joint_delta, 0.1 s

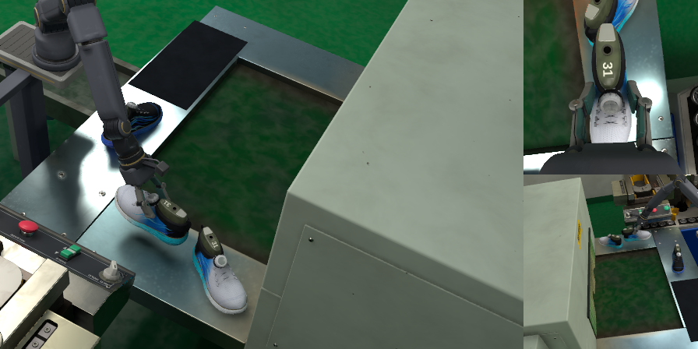R joints 38 44 5 98 53 16 102, 601 -265 155, 53 -5 -85, -11 -99 -1, 49. Camera 1126 -1209 1474, -19 66 -73, 89 43 15

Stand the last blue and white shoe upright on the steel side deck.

R603561573447501506395490
